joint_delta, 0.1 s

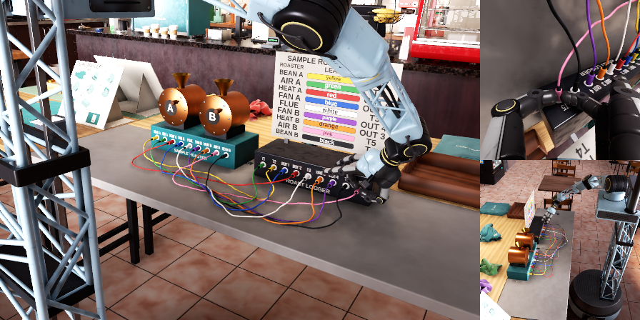R joints 68 106 52 54 -30 49 -133, 698 -388 55, 30 53 -79, -5 84 54, 3, tips 0 -16 160, 30 103 174, 0 10 161, -30 95 176. Torso joints 826. Base. Camera -430 -820 586, 73 58 -36, 62 -78 3

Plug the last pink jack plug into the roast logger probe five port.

R501500500503500497499497t500502499i500501499m500496499r500500500 B500500500
